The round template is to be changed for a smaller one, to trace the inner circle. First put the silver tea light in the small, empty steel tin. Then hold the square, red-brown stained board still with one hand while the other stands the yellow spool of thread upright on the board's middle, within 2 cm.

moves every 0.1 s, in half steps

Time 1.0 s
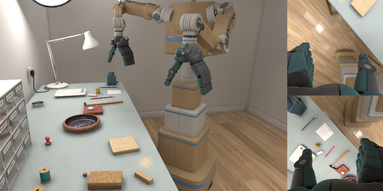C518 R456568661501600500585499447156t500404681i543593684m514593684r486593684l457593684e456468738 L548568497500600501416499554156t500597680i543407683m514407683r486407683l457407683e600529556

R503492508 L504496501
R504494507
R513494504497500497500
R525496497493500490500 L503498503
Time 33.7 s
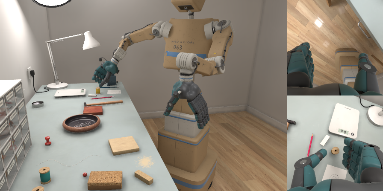C518 R418609665443581487458485590056t500458680i543539684m514539684r486539684l457539684e468534753 L549607498504600508416500554156t500597680i543407683m514407683r486407683l457407683e598557557

hold
R494508503499500499500
R487524505
R486530503
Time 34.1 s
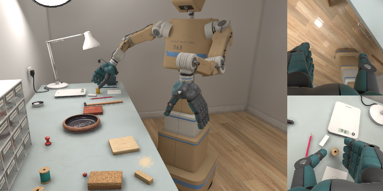C518 R416613665443581486458486590056t500458680i543539684m514539684r486539684l457539684e470538753 L549607498504600508416500554156t500597680i543407683m514407683r486407683l457407683e598557557

R489528503
R494524503
R497520500
R500516500
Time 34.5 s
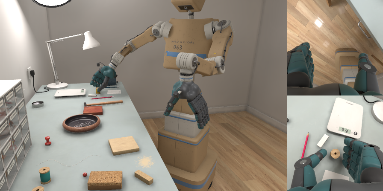C518 R414619665443581486458486590056t500458680i543539684m514539684r486539684l457539684e474548752 L549607498504600508416500554156t500597680i543407683m514407683r486407683l457407683e598557557

R500514503
R501506501
hold
hold
Rt500503500i500496500m500496500r500496500l500496500
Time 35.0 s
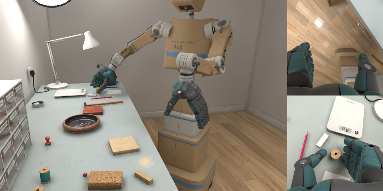C518 R414621665443581486458486590056t500458680i543539684m514539684r486539684l457539684e476552752 L549607498504600508416500554156t500597680i543407683m514407683r486407683l457407683e598557557

Rt500508500i500491500m500491500r500491500l500491500
Rt500512500i500487500m500487500r500487500l500487500
Rt500512500i500487500m500487500r500487500l500487500
Rt500512500i500488500m500488500r500488500l500488500
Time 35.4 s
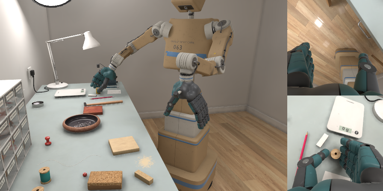C518 R414621665443581486458486590035t500467680i543527684m514527684r486527684l457527684e476552752 L549607498504600508416500554156t500597680i543407683m514407683r486407683l457407683e598557557

Rt500511500i500494500m500494500r500494500l500494500
Rt500501500i500499500m500499500r500499500l500499500
Rt500503499i500499499m500499499r500499499l500499499
Rt500505497i500497498m500497498r500497498l500497498
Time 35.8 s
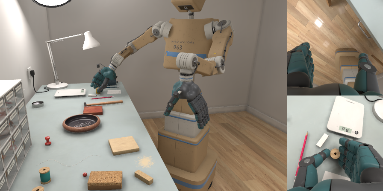C518 R414621665443581486458486590027t500470681i543523684m514523684r486523684l457523684e476552752 L549607498504600508416500554156t500597680i543407683m514407683r486407683l457407683e598557557

Rt500508497i500496498m500496498r500496498l500496498
hold
Rt500508498i500496499m500496499r500496499l500496499
R501494501
R501490501
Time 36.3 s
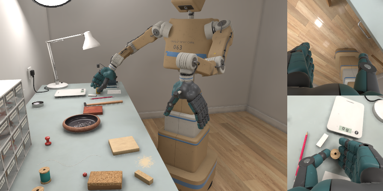C518 R414621665443581486458486590026t500471680i543523683m514523683r486523683l457523683e476551752 L549607498504600508416500554156t500597680i543407683m514407683r486407683l457407683e598557557

R501484501
R501478501
R504472501
R506466503
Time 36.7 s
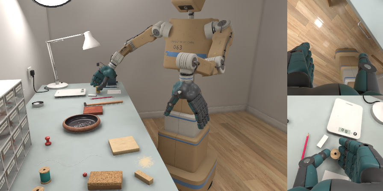C518 R414617665443581486458486590026t500471680i543523683m514523683r486523683l457523683e473546752 L549607498504600508416500554156t500597680i543407683m514407683r486407683l457407683e598557557

R507466504500498500500
R507476501
hold
hold
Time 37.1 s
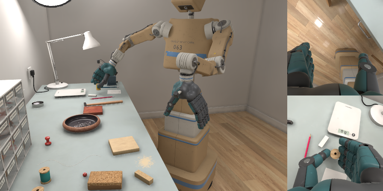C518 R415613665443581486457486589026t500471680i543523683m514523683r486523683l457523683e470538753 L549607498504600508416500554156t500597680i543407683m514407683r486407683l457407683e598557557

hold
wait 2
R500494503
hold
hold
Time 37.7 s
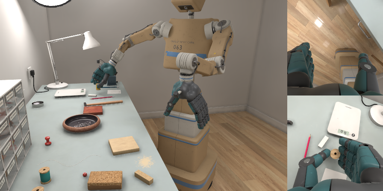C518 R414613665443581486457486589026t500471680i543523683m514523683r486523683l457523683e469538753 L549607498504600508416500554156t500597680i543407683m514407683r486407683l457407683e598557557

hold
Lt500492504i500504502m500504502r500504502l500504502
Lt500463512i500523509m500523509r500523509l500523509
Lt500420512i500550513m500550513r500550513l500550513
Lt500385494i500564510m500564510r500564510l500564510
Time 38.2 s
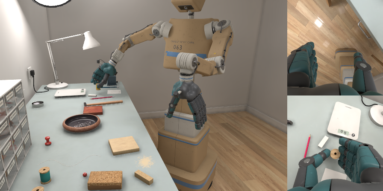C518 R414613665443581486457486589026t500471680i543523683m514523683r486523683l457523683e469538753 L549607498504600508416500554116t500570690i543428692m514428692r486428692l457428692e598557557

Lt500382472i500555504m500555504r500555504l500555504
Li500531500m500531500r500531500l500531500
Li500512499m500512499r500512499l500512499
Lt500470481i500513498l500513498
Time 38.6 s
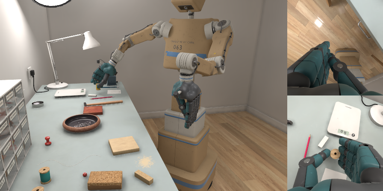C518 R414613665443581486457486589026t500471680i543523683m514523683r486523683l457523683e469538753 L549607498504600508416500554000t500483683i543471697m514471697r486471697l457471697e598557557

Lt500471480m500509499r500509499
R503494494500496500500 L497496506503506503500t500473481i500514498l500514498
R504488482503490497500 L489494512504518507500t500472479m500508500r500508500
R505486469506484494500 L478492517504530510500t500473480
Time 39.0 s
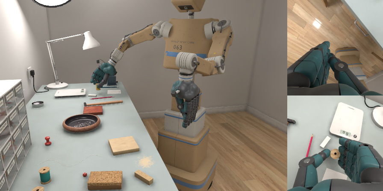C518 R414613663445582484454486588026t500471680i543523683m514523683r486523683l457523683e469538752 L548607499503600509419497559000t500483683i543471697m514471697r486471697l457471697e598556557

R508486457507478493500 L468492525507542513500t500471478i500514498m500507500r500507500l500514498
R507488452508472491500 L462490528509548517500i500514498m500505500r500505500l500514498
R506486445508468491500 L460490531506552520500t500471477m500504500r500504500
R507488438505466491500 L458490532505554521500t500469475m500506499r500506499
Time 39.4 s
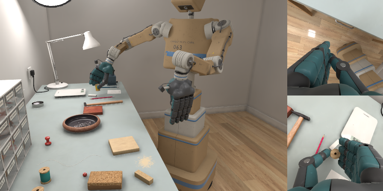C518 R416611650455587478434484573026t500471680i543523683m514523683r486523683l457523683e466543746 L538605506494599515451484586000t500484682i543472697m514472697r486472697l457472697e595556558

R508490433505464491500 L458490535506556522500t500471477m500508499r500508499
R507490432505462491500 L458490532506554522500t500474478m500515498r500515498
R507490432503460491500 L458490532503554523500m500510499r500510499
R507490432501460493500 L458488532501554525500m500508499r500508499
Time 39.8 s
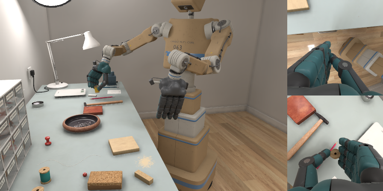C518 R417610635469590470414487550026t500471680i543523683m514523683r486523683l457523683e463552735 L528604513485596522494477597000t500486682i543474697m514474697r486474697l457474697e593556559

R507490432500462494500 L457488534499554527500t500473477m500505499r500505499
R508490430498462496500 L458490532499552527500t500471476m500510499r500510499
R507490432498460496500 L458490532499552527500m500505499r500505499
R507490432497460497500 L458490532498552528500m500506499r500506499
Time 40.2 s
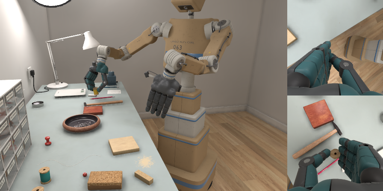C518 R418609619483591462403491522026t500471680i543523683m514523683r486523683l457523683e461561721 L517602520476592529537481591000t500486681i543474697m514474697r486474697l457474697e590556561

R505490431496460499500 L457490534495550531500m500509499r500509499
R507490432494460500500 L460490533492550531500
R508490433493462499500 L460490533492550531500m500510499r500510499
R507492435492464500500 L460490533492548531500
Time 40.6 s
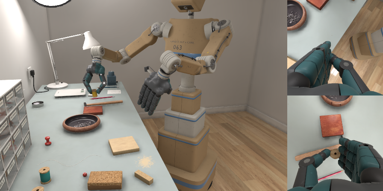C518 R419608603497589455401493492026t500471680i543523683m514523683r486523683l457523683e460565706 L507601527467587536572499570000t500487681i543475697m514475697r486475697l457475697e587556563

R506492433489464500500 L458490532491548533500
R507490438489466500500 L458488532489548534500
R507490443489470503500 L458488532488546536500
R507494449489472503500 L458488535485544536500
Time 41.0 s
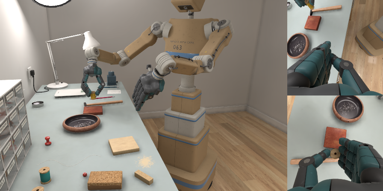C518 R420607591508586449405491470026t500471680i543523683m514523683r486523683l457523683e460567692 L498599533460582541588521543000t500487681i543475697m514475697r486475697l457475697e584555565

R507494455490476502500 L458490535484544537500
R505494460492480503500m500495499r500497500 L458490535484544537500m500509499r500509499
R506496464492482503500 L458490532484542537500
R505498469492484503500 L458490532482540539500
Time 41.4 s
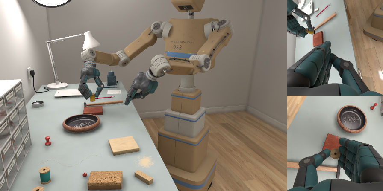C518 R421607580517582445413487453026t500471680i543522684m514522684r486523684l457522684e460566683 L486598541451574547585553505000t500487681i543475697m514475697r486475697l457475697e580554567

R505500474493488502500 L460490533481540540500
R505500483496492502500 L461490535481538540500
L465492530482532536500
L468494528484528531500
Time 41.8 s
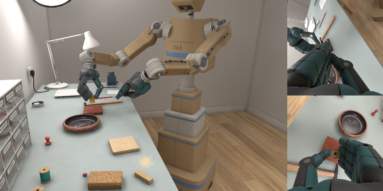C518 R422607577520581444415486449026t500471680i543522684m514522684r486523684l457522684e460566678 L477597547445566552564573475000t500487681i543475697m514475697r486475697l457475697e577553569

L474494525484524529500
L479496522488518524500
L486502517491512519500
L493500516495508511500
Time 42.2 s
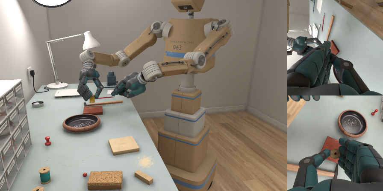C518 R422607577520581444415485449026t500471680i543522684m514522684r486523684l457522684e460566679 L471597551441561554547579461000t500487681i543475697m514475697r486475697l457475697e574551570

L502498510t500471477
L506494506499500501500
L507494504
hold
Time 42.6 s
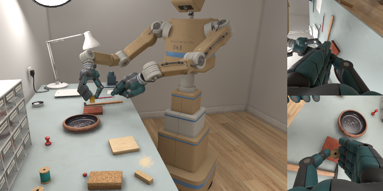C518 R422607577520581444415485449026t500471680i543522684m514522684r486523684l457522684e460566679 L471597551441561554546580461000t500487681i543475697m514475697r486475697l457475697e574551570

hold
R501496501 L506494506t500472477
R501494501e497500489 Le490484493
Re495506487 Le493494493
Re495508487 Le493500493
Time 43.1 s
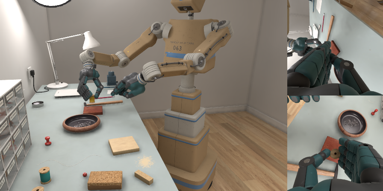C518 R422607577520581444415485449026t500471680i543522684m514522684r486523684l457522684e460567679 L471597552441561554546579461000t500487680i543475697m514475697r486475697l457475697e574553570

Re494510489 Lt500471477e493502493
Re493512487 Le494506492
Re491514489 Le494508492
Re491516489 L504492504e491510492
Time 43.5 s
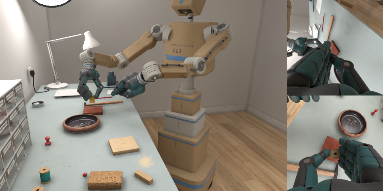C518 R422607577520581444415485449026t500471680i543522684m514522684r486523684l457522684e458570679 L471597552441561553546579461000t500487680i543475697m514475697r486475697l457475697e574558570

R503492500e490518488 Le490512490
Re490518488 Le491516489
Re488520489 Le491518489
Re488522489 Le491520489
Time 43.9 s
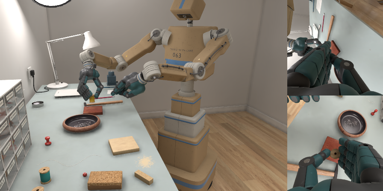C518 R422607577519581444415485449026t500471680i543522684m514522684r486523684l457522684e456574680 L471597552441561553546579460000t500487680i543475697m514475697r486475697l457475697e574566569

Re487522488 Le490520488
Re487522488 Le490520488
Re487522488 Le490520488
Re487522488 Le491520486
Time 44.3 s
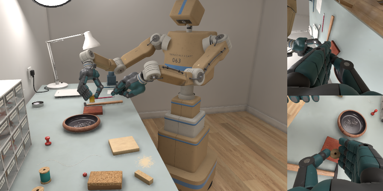C518 R422607577519581444415485449026t500471680i543522684m514522684r486523684l457522684e452579680 L471597552441561553546579460000t500487680i543475697m514475697r486475697l457475697e574574568

Re487522488 Le490518485
Re487522485 Le490518485
Re488524486 Le488518486
Re487522485 Le488518486
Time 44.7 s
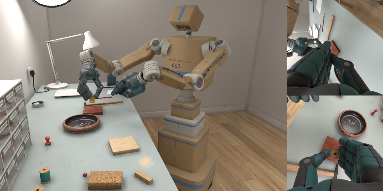C518 R422607577519581444415485449026t500471680i543522684m514522684r486523684l457522684e449584680 L471597552441561553546579460000t500487680i543475697m514475697r486475697l457475697e573581566

Re486520486 Le488518486
Re488522486 Le490518485
Re488522486 Le490518485
Re488522483 Le490518485
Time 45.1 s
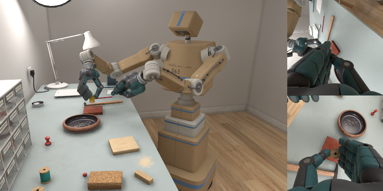C518 R421607577519581444415485449026t500471680i543522684m514522684r486523684l457522684e446588679 L471597552441561553546579460000t500487680i543475697m514475697r486475697l457475697e572588563

Re490522485 Le490518485
Re490522485 Le488518486
Re490522485 Le487516485
R504496501e490522485 L503498503e487516485
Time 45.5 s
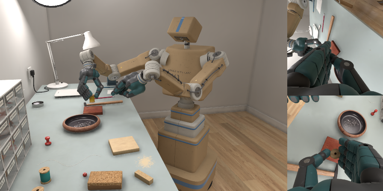C518 R422607577519581444415485449026t500471680i543522684m514522684r486523684l457522684e443592679 L471597552441561554546579460000t500487680i543475697m514475697r486475697l457475697e570594560

Re490522485 Le488516486
Rm500494498r500498500e491522483 Le488514486
Re493518485 Le491508489
Re495516485 Le491506492
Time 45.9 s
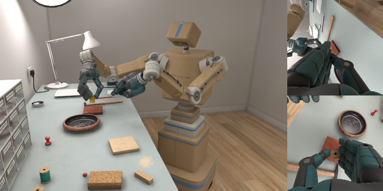C518 R422607577520581444415485449026t500471680i543522684m514522684r486523684l457522684e440595678 L471597552441561554546579460000t500487680i543475697m514475697r486475697l457475697e569599557

R501498501e497516486 Le491504492
Re498516484
L503500500
Re500510486 Le494498497
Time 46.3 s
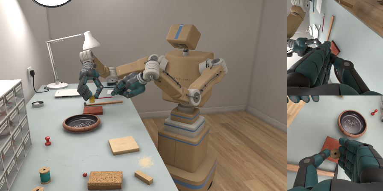C518 R421607577520581444415485449026t500471680i543522684m514522684r486523684l457522684e439597677 L471597552441561554546579460000t500487680i543475697m514475697r486475697l457475697e568601556

hold
Lt500470477
hold
hold
L503498503
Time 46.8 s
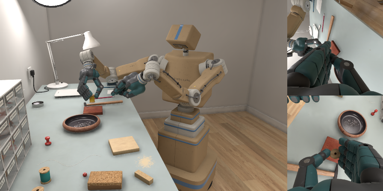C518 R422607577520581444415485449026t500471680i543522684m514522684r486523684l457522684e439597677 L471597552441561554546579460000t500487680i543475697m514475697r486475697l457475697e568602556

hold
L499502504
L483516509
L465534516
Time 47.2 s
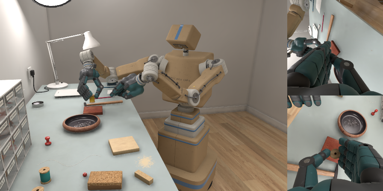C518 R422607577520581444415485449026t500471680i543522684m514522684r486523684l457522684e439597677 L468600553441561554546580460000t500487680i543475697m514475697r486475697l457475697e567602557

L451546522
L447552524
L448550525
L452546524
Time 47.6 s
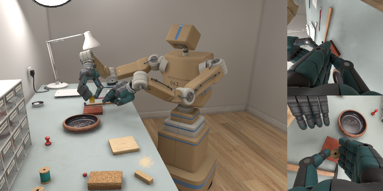C518 R421607577520581445415486449026t500471680i543522684m514522684r486523684l457522684e439597677 L456612558442561554546580461000t500487680i543475697m514475697r486475697l457475697e561602563

L458542521
L464538518
L468532516
L475528512
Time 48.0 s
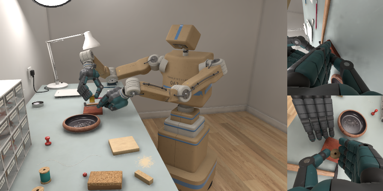C518 R422607577520581444415485449026t500471680i543522684m514522684r486523684l457522684e439597677 L447620561442561554546579461000t500487680i543475697m514475697r486475697l457475697e556599567

L485526510
L493524507
L502520504
L506514503
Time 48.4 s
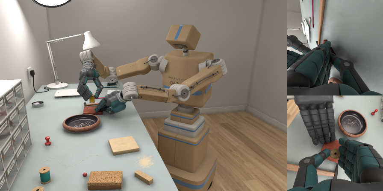C518 R422607577520581444415486449026t500471680i543522684m514522684r486523684l457522684e439597677 L445626562442561554546579461000t500487680i543475697m514475697r486475697l457475697e555598569

hold
Ll500508499
Ll500509499
Lm500508499r500508499l500511498
R504500498 L504500504i500510498l500512498
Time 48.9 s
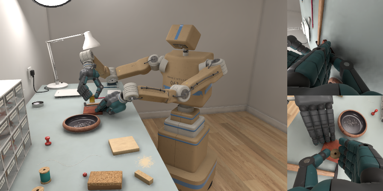C518 R422608577520581444415486449026t500471680i543522684m514522684r486523684l457522684e439597677 L445626562441560554546580461000t500487680i543475697m514475697r486475697l457475697e555599569

R510508487 L504502504i500509499l500514498
R512516479 L506504506i500510498l500515497
R511520477499502501500 Ll500517497
R509520481 Li500509499l500519496
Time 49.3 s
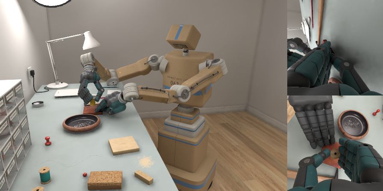C518 R423612572519581444415485450026t500471680i543522684m514522684r486523684l457522684e440601674 L445626562441560554545580461000t500487680i543475697m514475697r486475697l457475697e555599569

R507518490 Li500510498l500520496
R506518497 Lr500508499l500521495
R503514500 Lm500508499l500523495
R503508500 Li500510498l500524494
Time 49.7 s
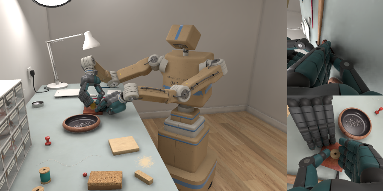C518 R424616571519581444415485450026t500471680i543522684m514522684r486523684l457522684e441604673 L445626562441560554545580460000t500487680i543475697m514475697r486475697l457475697e555600569

Lm500508499r500508499l500526493
Li500510498l500528493
Lm500509499r500509499l500530492
L506504503l500531491
Ll500533491
Ll500534490
